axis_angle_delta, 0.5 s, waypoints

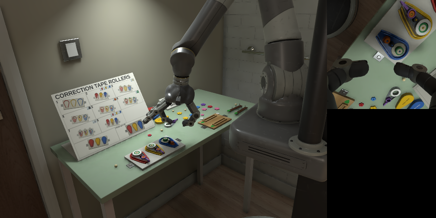R 426 79 98, 11 6 -99, 85 52 13, 38, tips 0 -32 158, 30 124 157, 0 30 160, -30 124 157. Base. Camera -177 801 569, 63 -67 -39, -75 -66 -7

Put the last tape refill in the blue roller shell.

position: 8.1 -7.2 -0.1; rotation: 0.00 0.02 -1.00 40.2; thumb: 0.0 0.0 0.0; index: 0.0 0.0 0.0; middle: 0.0 -0.1 0.1; ring: 0.0 0.1 0.0
base: 0.0 0.0 0.0
